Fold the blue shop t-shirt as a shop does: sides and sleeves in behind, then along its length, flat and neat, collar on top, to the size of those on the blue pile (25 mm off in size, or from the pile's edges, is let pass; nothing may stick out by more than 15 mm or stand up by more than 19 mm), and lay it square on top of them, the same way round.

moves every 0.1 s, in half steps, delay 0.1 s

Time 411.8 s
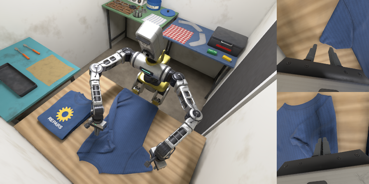C553 R452752341490593465409505541004e443688429 L544742293492599488464508593040e601692349

R540500529519498493500
R527508518513498495500
R512518507
R507524504
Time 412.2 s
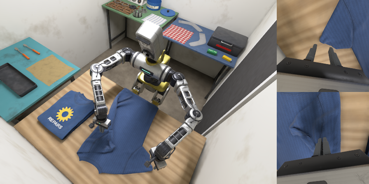C553 R459754346494597476409504541004e445688428 L544742293492599488464508593040e601692349

R505524503
R505524503
R505524503
R505522503e503504495
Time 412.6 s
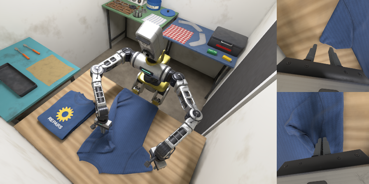C553 R460758347494597476409504541004e445690428 L544742293492599488464508593040e601692349

R503520503
R495514505
R488506509
R484500508
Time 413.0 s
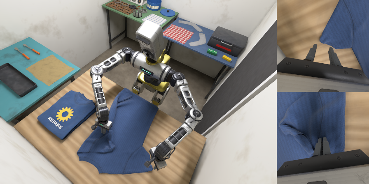C553 R460762348493597476409504541004e445691428 L544742293492599488464508593040e601691349

R484498508
R484500508
R484500508
R484500508
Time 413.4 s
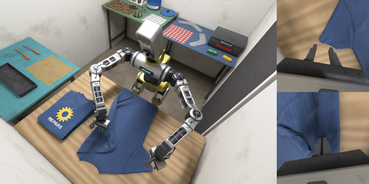C553 R456762349494597476409504541004e442691430 L544742293492599488464508593040e601691349

R484500510
R484500510
R485498508
R489484505
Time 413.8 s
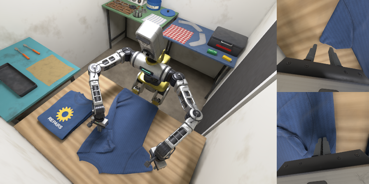C553 R452762351494597476409504541004e439691433 L544742293492599488464508593040e601691349

R495470503
R499464502
R500466500500498500500
R509476494500490502500e505484497
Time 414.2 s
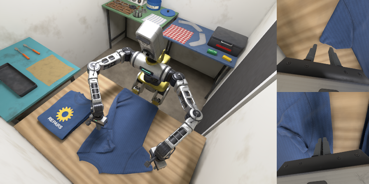C553 R452755352494597475409504540004e439688434 L544742293492599488464508593040e601691349

R517488487500482502500e512486489
R521492484499480504500e511496487
R521494484499478504500e511500487
R521496484499478502500
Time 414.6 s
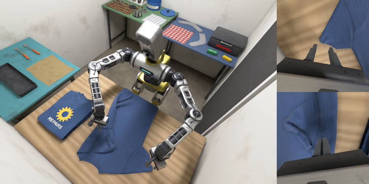C553 R455752349494596474404502528004e440686432 L544741293492599488464508593040e601692349

R521494484499480502500
R512496491500488502500
hold
R502500500
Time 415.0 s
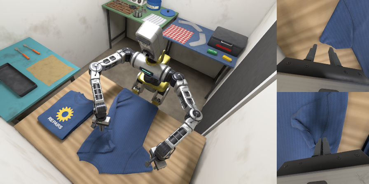C553 R459752347496596474401501517004e442686430 L544742293492599488464508593040e601692349

hold
hold
hold
R503506487499490502500
R506512474498480507500
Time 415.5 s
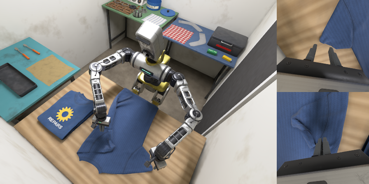C553 R459752347496596474401501517004e443686430 L544742293492599488464508593040e601692349

R509516469498478507500
R509514469496478507500
R507512469496478507500
R507514471498480507500
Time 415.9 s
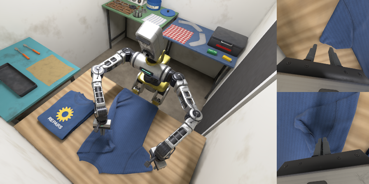C553 R461754341496596471400496501004e447689426 L544742293492599488464508593040e601692349

R509514479499488504500
R508516492
R508516498
R508516500
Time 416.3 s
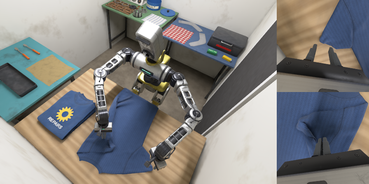C553 R463758337496595470401493492004e451693423 L544742293492599488464508593040e601692349

R508516500
R510516500
R515510500
R521504501
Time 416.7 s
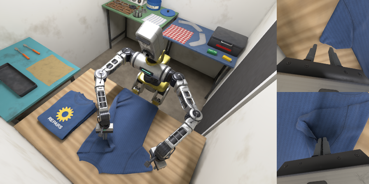C553 R464761337496595470401493492004e452694422 L544742293492599488464508593040e601692349

R523500502501500498500
R523500502
R523500502
R523500502502498500500
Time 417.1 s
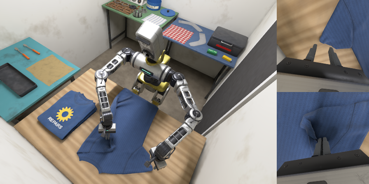C553 R470762337497595470401494492004e453694422 L544742293492599488464508593040e601692349

R523500502e507490496
R523500502502500500500
R523500502
R523500502501500498500
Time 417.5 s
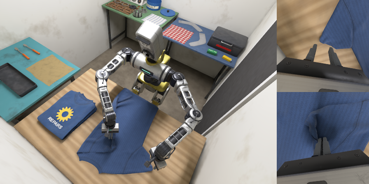C553 R475762338497596471401494491004e455693420 L544742293492599488464508593040e601692349

R523500502
R526500504502500500500
R525500502502500500500
R523500502
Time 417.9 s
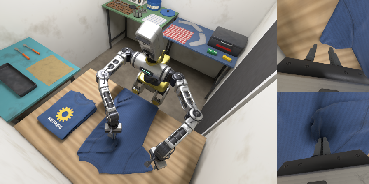C553 R480762339498596473401495491004e456693419 L544742293492599488464508593040e601692349

R521500503501500498500
R523500502
R525500502502498500500
R525500502502498500500
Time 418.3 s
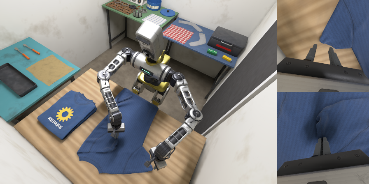C553 R484762339499596473400496491004e457693419 L544742293492599488464508593040e601692349

R523500502501500498500
R521498503
R513486503502500500500
R507472502
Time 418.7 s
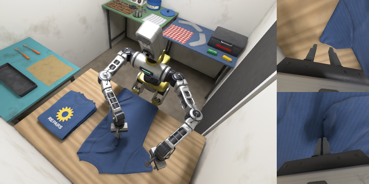C553 R490762340500597474400497490004e459693418 L544742293492599488464508593040e601692349

R503466503
R499468502
R481474497496500501500e489482507
R460482489491502504500e483480513
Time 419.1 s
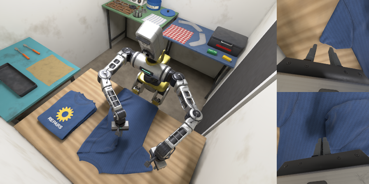C553 R490754341500597475401497490004e458688419 L544742293492599488464508593040e601692349

R451486487489502505500e479490514
R452486489489502505500e477492516
R452486489489502505500
R453486487489502505500
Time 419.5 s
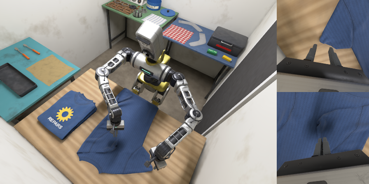C553 R481751338497595468401494492004e454686421 L544742293492599488464508593040e601692349

R453486487489502505500
R456486488491502504500
R474490494
R491496498498500500500
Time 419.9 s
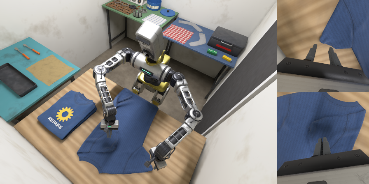C553 R471748335493592460401490494004e450686424 L544742293492599488464508593040e601692349

hold
R500502500
hold
hold
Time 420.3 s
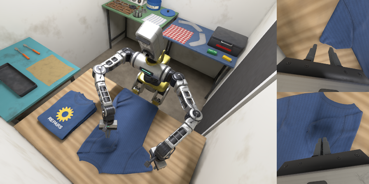C553 R470748335493591460401490494004e450686424 L544742293492599488464508593040e601692349

R485486522507494502509 L499508496502488501500
R468474547511486503518 L500516494504476501500
R460468555514482505500 L499520494504474501500
R463470557516482504509e469474534 L499520494502474501497
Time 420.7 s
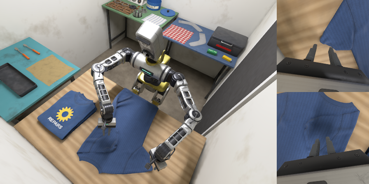C553 R467745340493593463401488489022e446684427 L545743292493599489456506589040e599693349

R464468554516482504500e473472533 L500520494502474501500
R462468555516482504509 L502520493504474501500
R462470555516484504500 L500520492504474501500
R465470556516482504507 L498520492504474501500
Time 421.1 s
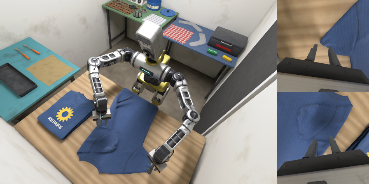C553 R458738351494596472404486474040e439678435 L545748291494599491439504579037e597694349

R470470561517478504500 L499518494502472501500
R479470565517476502507 L497518497502472501500
R484470568515476500500 L497518497502474501500
R484470568515474500506e482478544 L497518497502474501500
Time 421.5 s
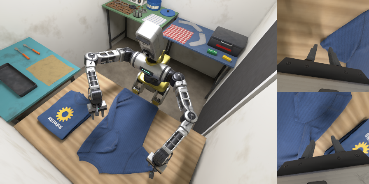C553 R451731366495599484411488455054e432674446 L544753289495600492422501563037e594697348

R482468568517474502500 L500516498502472501500
R485472564515476502500 L500516498502474501500
R491484539508486500500 L498510499500484502500
R497494513504496499500
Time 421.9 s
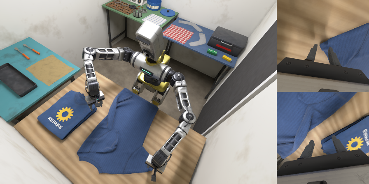C553 R447725379495600492420492440060e430671453 L544756289495600493412499548037e592698348

L500500498500500500500
R500500498
L500500500
hold
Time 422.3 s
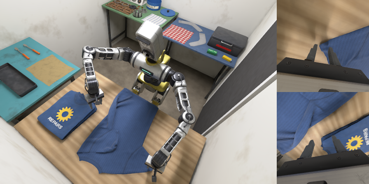C553 R447724381496600494421493439060e429671453 L544756289495600493411499546037e592698348

L500510500501500498500
L500520500503500497500
L500526500503502497500
L499524502503502497500
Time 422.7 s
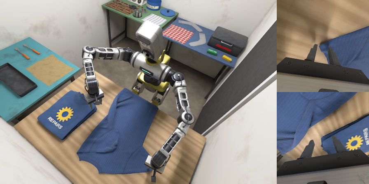C553 R447724381496600494421493439060e429671453 L544758289496600494411499546037e591699348

L499514502
L500504500
hold
hold
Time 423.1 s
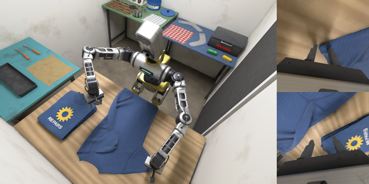C553 R447724381496600494421493439060e429671453 L544762289497600496412499547037e589701349

L500502500
L500510498
L500516498
L498516499
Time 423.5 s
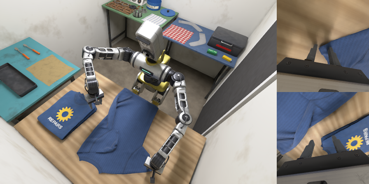C553 R447724381496600494421493439060e429671453 L543763289497600496412499547037e588701349

L500510500
L500510500
hold
hold
L500508500
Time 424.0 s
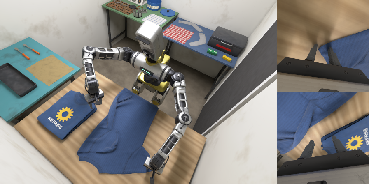C553 R447724381496600494421493439060e429671453 L543764289497600496412499547036e588702349

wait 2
L499508502500498498494
L499508502500498498489
L499508502
L500508500500500500490
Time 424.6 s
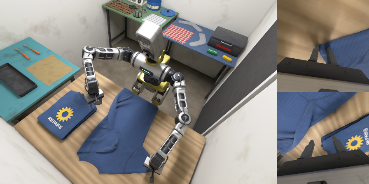C553 R447724381496600494421493439060e429671453 L543764289497600496411499546025e587702349

L498508500
L499508502500500498497
L497508503
L499508502500500498497
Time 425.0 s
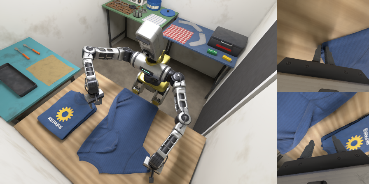C553 R447724381496600494421493439060e429671453 L542764289497600495411499546013e587702349

L497508503500500500500
L497508503500500500497
L497508503
L497508503
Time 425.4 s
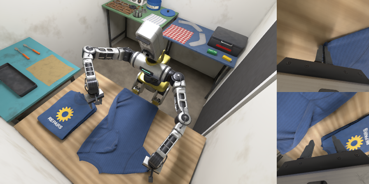C553 R447724381496600494421493439060e429671453 L541764290497600495411499547004e587702349

L497508503
L497508503
hold
L499508502
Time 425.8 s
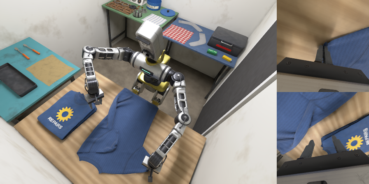C553 R447724381496600494421493439060e429671453 L541764290497600495411500546004e587702349

hold
hold
hold
L497494503500500500500
L491478506499500502500
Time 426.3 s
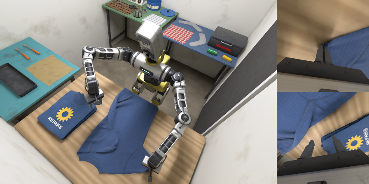C553 R447724381496600494421493439060e429671453 L540763290497600495412500547004e587702349

L489466507497500503500
L491462506497500503500
L489462505497500503500
L489462505497500503500
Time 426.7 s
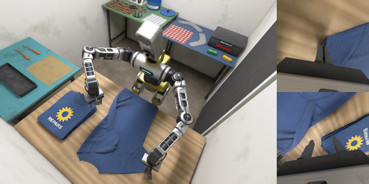C553 R447724381496600494421493439060e429671453 L538756291495600493412499547004e589700348

L484462510
L477458514497500503500
L473458515497500503500
L475458516497500503500
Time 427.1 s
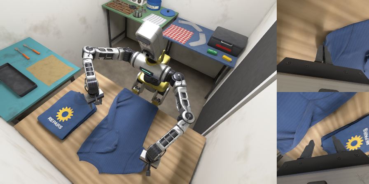C553 R447724381496600494421493439060e429671453 L534748294493599490412499547004e590696348

L473458515497500503500
Re500500500 L473458515497500503500e494476500
L473456515497500503500
L473458517497500503500
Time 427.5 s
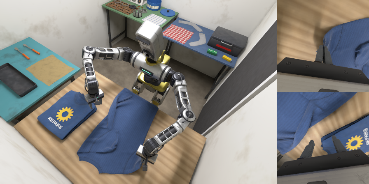C553 R447724381496600494421493439060e429671453 L528738297491599487412498547004e590692348

L469466518497500503500
L464474519497500505500
L462478522497500505500
L462478522497500505500
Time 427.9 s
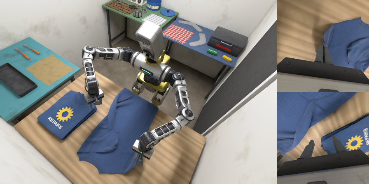C553 R447724381496600494421493439060e429671453 L521731301488598485412497547004e587689348

L462478522498500507500
L462478522498500507500
L462476522497500505500
L462476522497500505500
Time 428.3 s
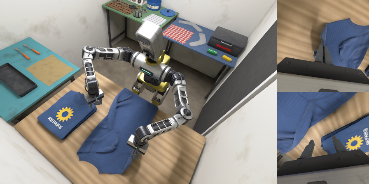C553 R447724381496600494421493439060e429671453 L513726305484597482412494547004e584688348

L462478522498500507500
L462480522498500507500e482486502
L457490525498500507500
L451502529500500506500
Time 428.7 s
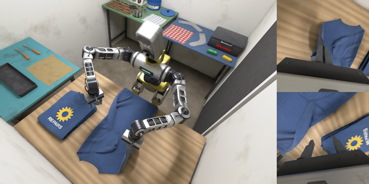C553 R447724381496600494421493439060e429671453 L503722311480596480412491547004e579685349

L450510529500500506500
L451510529500500508500
L451508529500500508500
L451508529500500508500
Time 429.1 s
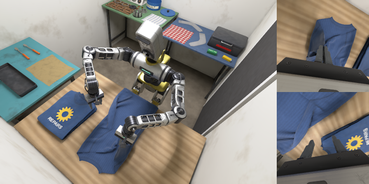C553 R447724381496600494421493439060e429671453 L493723316475595480413487547004e574686349

L451510529500498508500
L451512529500498506500
L457520525500500506500e473504507
L462532522500500506500
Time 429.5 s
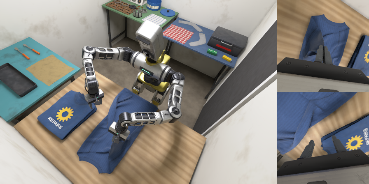C553 R447724381496600494421493439060e429671453 L482726322470593479413482546004e568688351

L466536519501500506500
L466536521501500506500
L466536521501500506500
L466538521501500506500
